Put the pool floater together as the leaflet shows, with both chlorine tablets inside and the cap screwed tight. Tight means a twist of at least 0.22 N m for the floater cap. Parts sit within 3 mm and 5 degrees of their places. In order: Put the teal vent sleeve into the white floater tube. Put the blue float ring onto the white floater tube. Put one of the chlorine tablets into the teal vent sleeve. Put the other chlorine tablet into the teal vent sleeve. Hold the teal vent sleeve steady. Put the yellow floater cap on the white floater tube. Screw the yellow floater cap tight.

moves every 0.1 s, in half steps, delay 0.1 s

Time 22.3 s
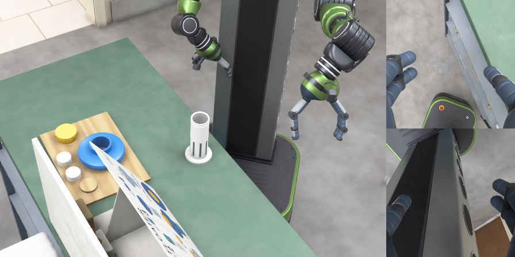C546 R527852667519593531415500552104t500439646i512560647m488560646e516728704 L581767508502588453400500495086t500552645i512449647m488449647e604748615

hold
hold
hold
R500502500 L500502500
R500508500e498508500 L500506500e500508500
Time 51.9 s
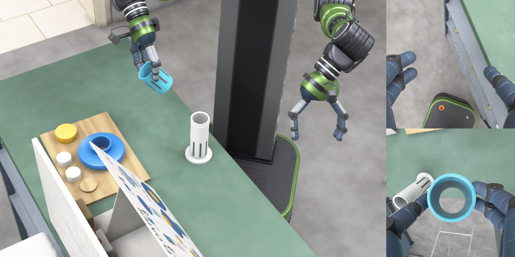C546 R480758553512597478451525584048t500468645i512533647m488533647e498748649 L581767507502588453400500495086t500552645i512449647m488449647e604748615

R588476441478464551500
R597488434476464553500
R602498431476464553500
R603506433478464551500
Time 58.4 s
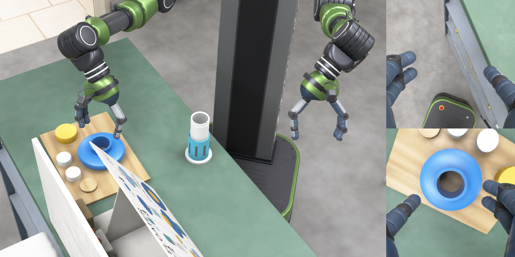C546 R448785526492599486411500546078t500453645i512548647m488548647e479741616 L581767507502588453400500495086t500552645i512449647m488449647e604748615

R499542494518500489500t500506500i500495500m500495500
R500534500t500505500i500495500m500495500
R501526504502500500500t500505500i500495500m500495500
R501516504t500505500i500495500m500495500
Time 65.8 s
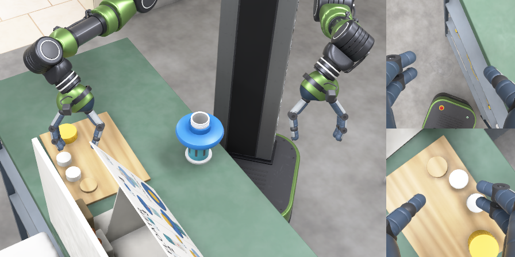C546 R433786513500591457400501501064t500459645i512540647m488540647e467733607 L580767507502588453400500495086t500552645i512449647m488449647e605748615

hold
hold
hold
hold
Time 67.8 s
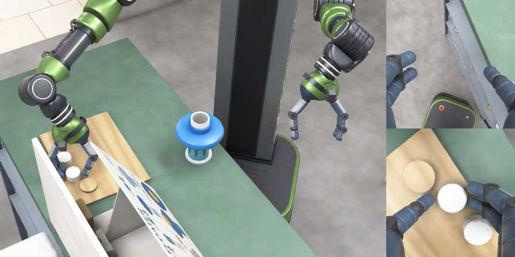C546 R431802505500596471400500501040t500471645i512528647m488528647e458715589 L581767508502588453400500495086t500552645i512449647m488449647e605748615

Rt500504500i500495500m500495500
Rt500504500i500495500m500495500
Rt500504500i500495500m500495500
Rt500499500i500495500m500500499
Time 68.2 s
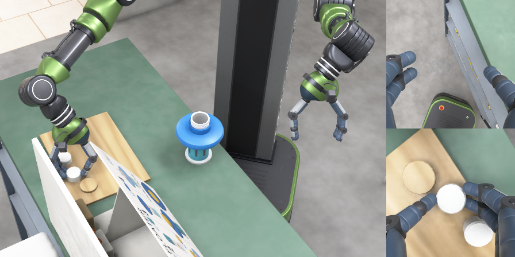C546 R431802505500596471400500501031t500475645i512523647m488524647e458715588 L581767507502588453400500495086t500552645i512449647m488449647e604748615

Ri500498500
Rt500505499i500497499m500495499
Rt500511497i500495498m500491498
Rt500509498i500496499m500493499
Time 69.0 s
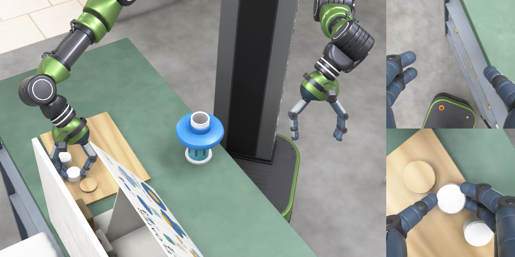C546 R431802505500596471400500501027t500477645i512520647m488522646e458715589 L581767507502588453400500495086t500552645i512449647m488449647e605748615

hold
R507464502
R512432505498500500500
R533406514494498500500
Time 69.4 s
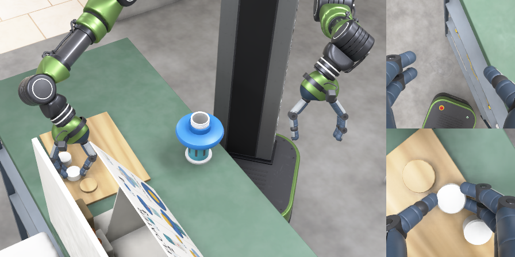C546 R431801506500596471400500501027t500477645i512520646m488522647e459717590 L581767507502588453400500495086t500552645i512449647m488449647e604748615

R552402526492498500500t500510498i500493498m500491498
R573400535487496499500t500511497i500492497m500490497
R586396540485496500500t500512496i500491497m500489496
R602400544487494499500
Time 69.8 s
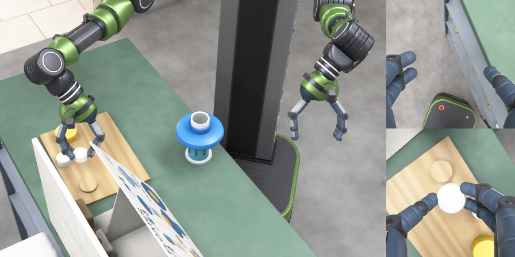C546 R439784509500594466400500500027t500477645i512520646m488522647e468730601 L581767507502588453400500495086t500552645i512449647m488449647e605748615

R616412549491494498500
R627432553496494499500
R633450555500494500500
R640466557504494499500
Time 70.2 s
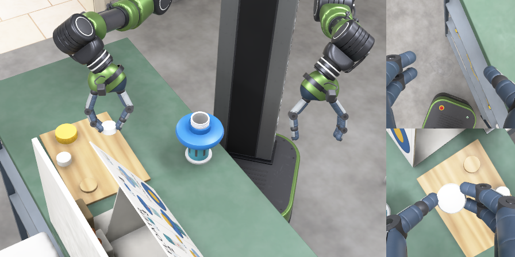C546 R458769517501592460400500497027t500477645i512520646m488522646e479739612 L581767507502588453400500495086t500552645i512449647m488449647e604748615

R643480559506494499500
R643492559508494500500
R643498559510494499500
R638500556512494499500
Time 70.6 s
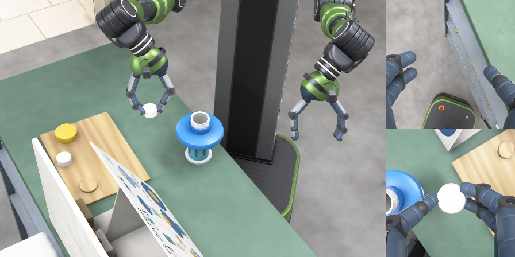C546 R483764527502593463400499493027t500477645i512520646m488522646e489744623 L581767507502588453400500495086t500552645i512449647m488449647e604748615

R631500554510494499500
R608500545508496500500
R579502534506498499500
R547500521504498499500
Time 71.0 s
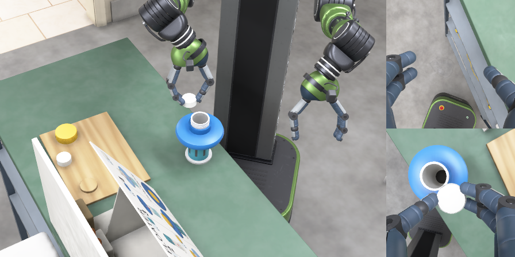C546 R506764536502595469401499490027t500477645i512520646m488522646e496746630 L581767507502588453400500495086t500552645i512449647m488449647e604748615

hold
hold
hold
hold
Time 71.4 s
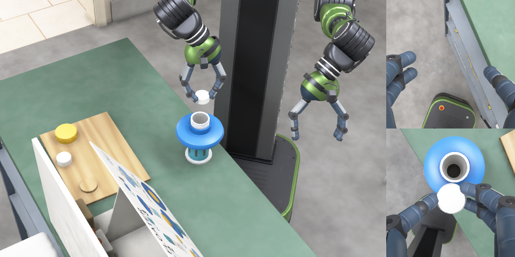C546 R512765538502596471401499489027t500477645i512520646m488522646e497747632 L581767507502588453400500495086t500552645i512449647m488449647e604748615

hold
R499500502
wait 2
R497504478502500500500
R495510456
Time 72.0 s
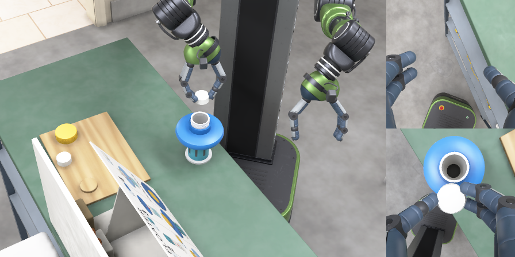C546 R512765538503596471401500489027t500477645i512520646m488522646e497747632 L581767507502588453400500495086t500552645i512449647m488449647e604748615

R495512446
R496516451
R498516469500500502500
R499518486
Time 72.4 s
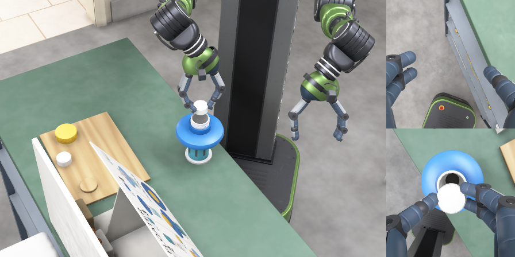C546 R511767530503596472401500489027t500477645i512520646m488522646e497745624 L581767507502588453400500495086t500552645i512449647m488449647e604748615

R500516498
R500516502
hold
hold
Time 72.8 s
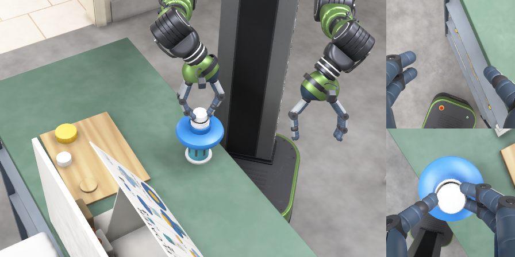C546 R511770528502596472401499489027t500477645i512520646m488522646e497745623 L581767507502588453400500495086t500552645i512449647m488449647e604748615

hold
R500502502500506500500t500506499i500495499m500494499
R500500502500512498500t500501500i500499500m500500501
R500500502500518498500t500499500i500502500m500502500
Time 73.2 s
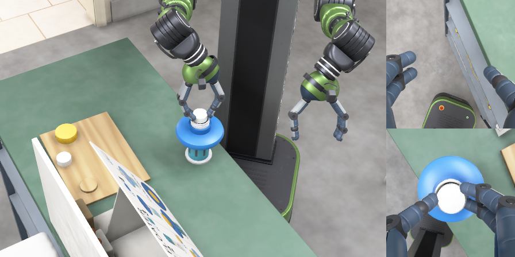C546 R511771528502596472401499490027t500477645i512520646m488522646e497745623 L581767507502588453400500495086t500552645i512449647m488449647e604748615

R500502502500518500500t500497500i500503500m500503500
R500500502500518500500t500496500i500504500m500503500
R499494502500518500500t500492500i500510500m500508500
R484476502498516500500t500484500i500517500m500515500
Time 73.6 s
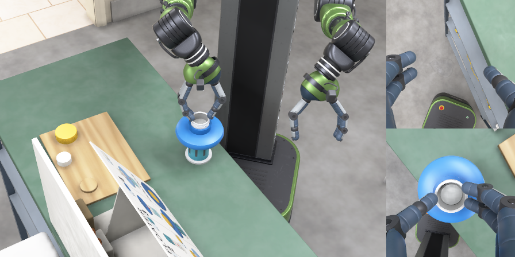C546 R511771528499596472400499501033t500474645i512523647m488525646e497745625 L581767507502588453400500495086t500552645i512449647m488449647e605748615

R463460501494514501500t500487500i500515500
R421472497488518503500t500491500
R384500496484524504500
R358524494483530504500i500502500m500502500
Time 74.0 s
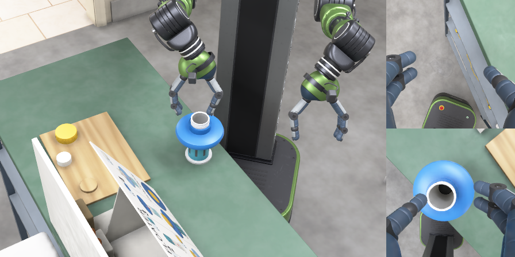C546 R505767527496595470401499511061t500460645i512538647m488538646e496745626 L581767507502588453400500495086t500552645i512449647m488449647e604748615

R351532496484532504500
R348532495486532503500
R348532495488532503500
R350532493492532502500
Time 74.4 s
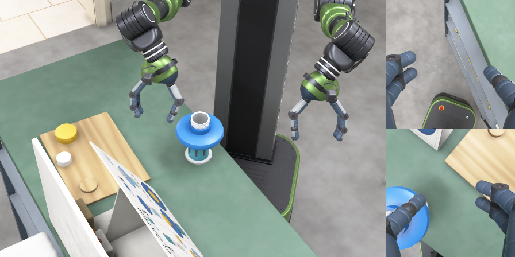C546 R479771526488592462404499529064t500459645i512540647m488540646e493746631 L581767507502588453400500495086t500552645i512449647m488449647e604748615

R350532493496534501500
R350534493498532500500
R352534492500530500500
R362540493500524502500
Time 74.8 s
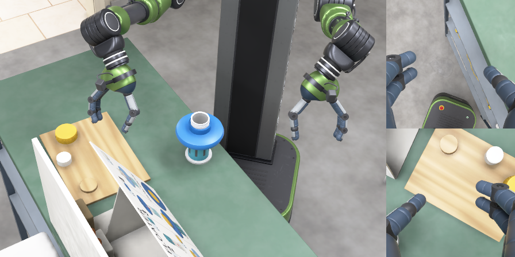C546 R452777524480591463412501547064t500459645i512540647m488540646e487745628 L581767507502588453400500495086t500552645i512449647m488449647e605748615

R379544493500518502500
R410540496
R442528498
R473514501
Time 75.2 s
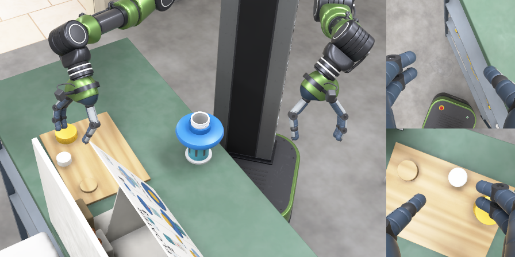C546 R429785523476591466418500558064t500459645i512540647m488540646e479742622 L581767507502588453400500495086t500552645i512449647m488449647e604748615

hold
R500498502500500500500
hold
hold
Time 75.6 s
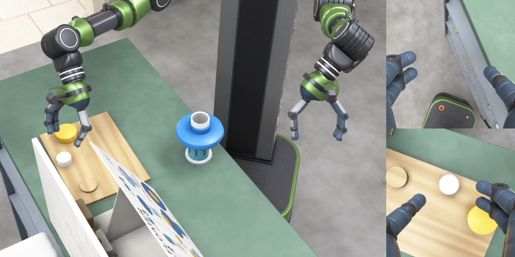C546 R426787523476591465418500558064t500459645i512540647m488540646e477742621 L581767507502588453400500495086t500552645i512449647m488449647e604748615

hold
hold
R498516490511500493500t500505500i500495500m500495500
R493534481521500486500
R489548474528500481500t500505500i500495500m500495500
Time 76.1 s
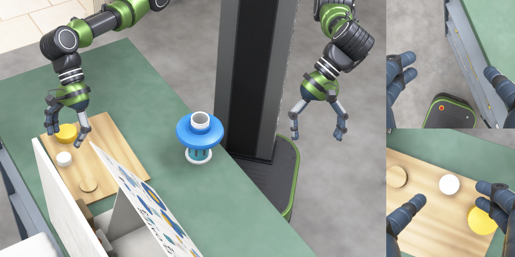C546 R425789522478592469418500558060t500461645i512538647m488538646e476741620 L581767508502588453400500495086t500552645i512449647m488449647e604748615

R490552476530500478500t500505500i500495500m500495500
R492546484523500484500t500505500i500495500m500495500
R496538491514500490500t500505500i500495500m500495500
R500530498t500505500i500495500m500495500
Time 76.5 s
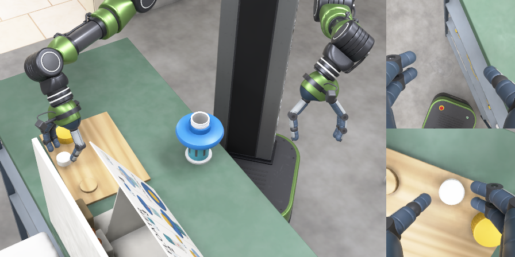C546 R424798518489598484418500558049t500467645i512533647m488533647e467733607 L580767507502588453400500495086t500552645i512449647m488449647e604748615

R500522502t500505500i500494500m500495500
R503514503500500500500t500505500i500494500m500495500
R500506502t500505500i500494500m500495500
Rt500505500i500494500m500495500
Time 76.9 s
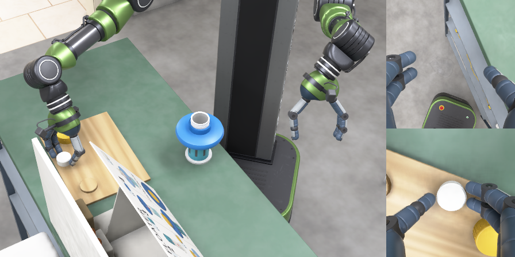C546 R424802518490598486418500558037t500473645i512526647m488527647e466731605 L581767508502588453400500495086t500552645i512449647m488449647e605748615

Rt500505500i500494500m500495500
Rt500505500i500494500m500495500
Rt500501500i500499500m500499500
Rt500505498i500496498m500497499
Rt500510497i500492497m500493498
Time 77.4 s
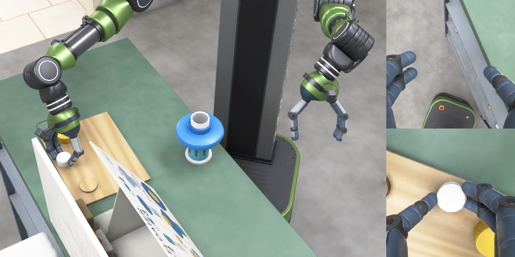C546 R423802518490598486418500558029t500476646i512522647m488523647e465731604 L581767507502588453400500495086t500552645i512449647m488449647e605748615

Rt500513495i500489496m500490497
hold
Rt500512496i500489497m500490497
R502496501
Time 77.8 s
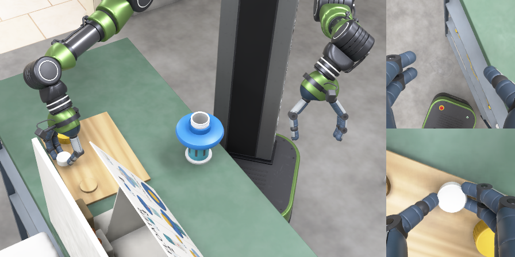C546 R424802518490598486418500558027t500478645i512521647m488523647e465731604 L581767507502588453400500495086t500552645i512449647m488449647e605748615

Rm500489497
hold
R502498501
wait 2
R505466503
R511434503498498500500
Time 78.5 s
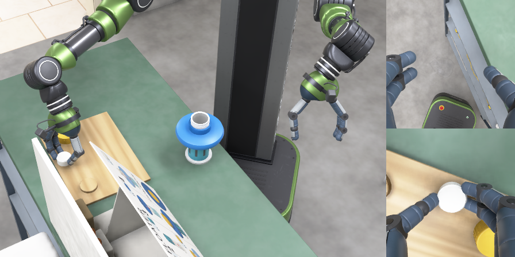C546 R424802518490598486418500558027t500478645i512521647m488523647e466731604 L581767507502588453400500495086t500552645i512449647m488449647e605748615

R535406510491494504500
R564396517486490510500
R588392523481488513500
R601394526479486514500
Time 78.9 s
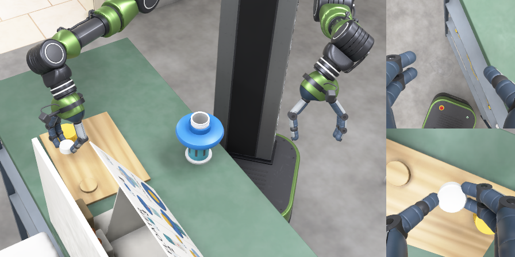C546 R428789519488597481417501555027t500478645i512521647m488523647e471736610 L580767507502588453400500495086t500552645i512449647m488449647e605748615

R610408528482486511500
R619420530485484508500
R627438530493484504500
R633452530498484500500
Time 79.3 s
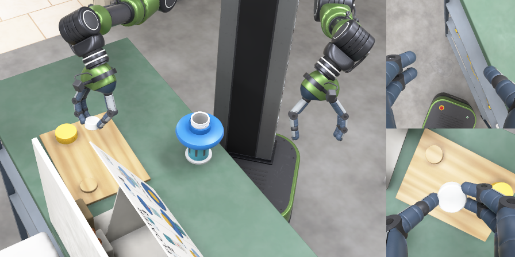C546 R447771523483593469412500548027t500478645i512521647m488523647e482743621 L581767507502588453400500495086t500552645i512449647m488449647e605748615

R638468531504486499500
R640478531506486499500
R642488532509486496500
R640494533513486495500
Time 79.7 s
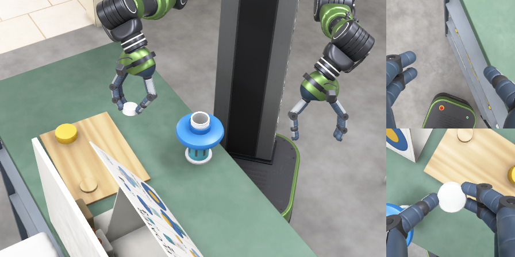C546 R471764528485593467408499540027t500478645i512521647m488523647e491746628 L581767507502588453400500495086t500552645i512449647m488449647e604748615

R640500531515486492500
R638502531515486492500
R631502529513486493500
R618500526511488495500
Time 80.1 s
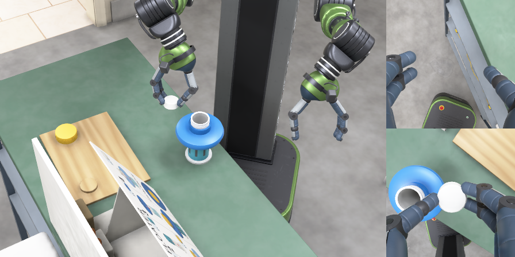C546 R496764533490596474405499532027t500478645i512521647m488523647e496747631 L581767507502588453400500495086t500552645i512449647m488449647e604748615

R590500521509490496500
R559500514507494496500
R531498509
hold
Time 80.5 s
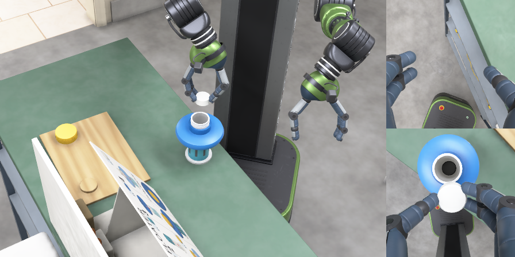C546 R514764537494598480403499526027t500478645i512521647m488523647e498747631 L581767507502588453400500495086t500552645i512449647m488449647e604748615

hold
hold
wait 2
R499500502
hold
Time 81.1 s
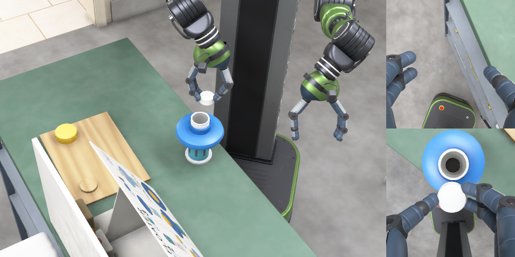C546 R515764537495598480403500526027t500478645i512521647m488523647e499747631 L581767507502588453400500495086t500552645i512449647m488449647e604748615

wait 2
R488506476
R478514452502500501500
R476520444
R483524459502500501500
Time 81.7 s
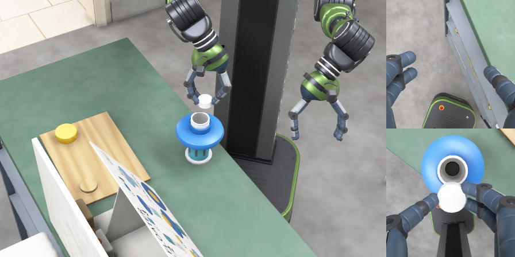C546 R514766534495598481403500526027t500478645i512521647m488523647e498746628 L581767508502588453400500495086t500552645i512449647m488449647e605748615

R491524480502500500500
R497524495
hold
hold
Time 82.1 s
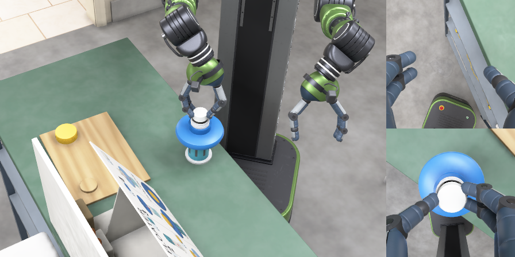C546 R511770528494598483403499526027t500478645i512521647m488523647e498745624 L581767507502588453400500495086t500552645i512449647m488449647e604748615

hold
hold
R500500502500506500500t500508498i500491497m500491497 L482512517500508500500
R500500502500512500500t500503499i500497499m500497499 L464526536500518500500
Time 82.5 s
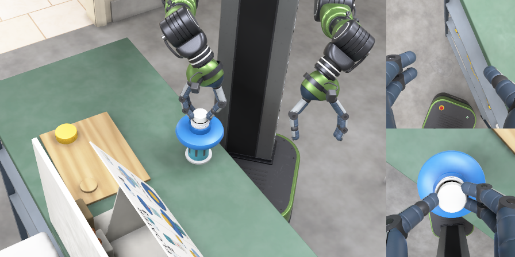C546 R511771528494598482403499526027t500478645i512521647m488523647e498745624 L581767507502588453400500495086t500552645i512449647m488449647e604748615

R500500502498516500500t500499500i500501500m500501500 L441542560500530500500
R500500502498518500500t500498500i500502500m500502500 L427550572500536500500
R500500502500518500500t500497500i500504500m500504500 L421556580500540500500
R499494502500516500500t500496500i500504500m500504500 L419558580500540500500
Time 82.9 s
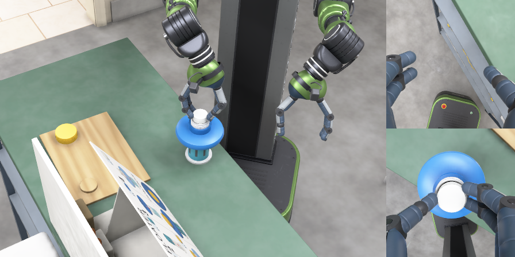C546 R511771528493598483406499534030t500476645i512523647m488524646e498745625 L572774516496588453400500510086t500552645i512449647m488449647e605748622

R489472499t500488500i500513500m500512500 L426556574500538500500
R471450493498504500500t500480500i500520500m500518500 L434548564500534502500
R431446480496498501500t500476501i500525500m500523500 L452534547500524502500
R393462469494492501500t500482500 L467522533500516502500
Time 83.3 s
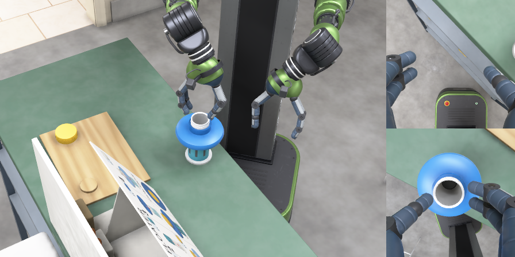C546 R510767527491598483409499540051t500465645i512533647m488534647e498745624 L558784529485588455405501533086t500552645i512449647m488449647e607748630

R366484459494488501500t500490500 L484510517
R357502458492488502500 L492504508500504500500
R359524457492488502500
R366546459492490502500m500501500
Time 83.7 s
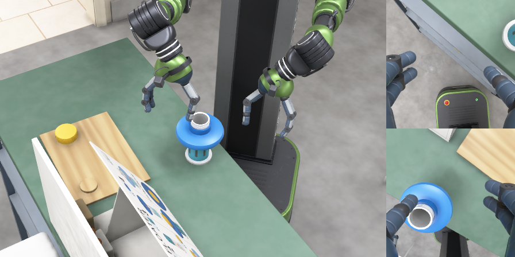C546 R489763521492597479406500535086t500448645i512551647m488551647e492742617 L554787533482588457408500539086t500552645i512449647m488449647e608748631

R373566464495490503500
R383580468495490503500
R391582470495490503500
R404578473494492501500
